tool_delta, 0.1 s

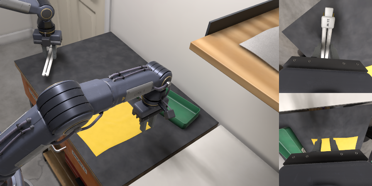R 101 730 615, 0 100 0, -79 0 -61, 26. L -321 775 1025, 0 100 0, 100 0 5, 27. Camera 832, 7 68 73, 99 -10 0

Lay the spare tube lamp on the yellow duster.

L496504499500500498497
